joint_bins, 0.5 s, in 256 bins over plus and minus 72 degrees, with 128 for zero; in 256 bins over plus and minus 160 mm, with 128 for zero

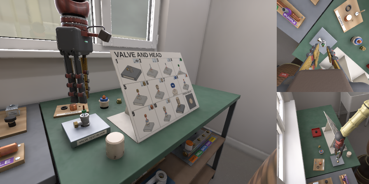R joints 21 19 32 92 0 37 -43, 552 -202 914, 0 0 -100, 37 -93 -1, 30. Torso joints 249. Base. Camera 241 48 1046, 42 -85 -31, -89 -45 4

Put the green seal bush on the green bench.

128 133 131 126 128 122 128 0 128 128 128 128
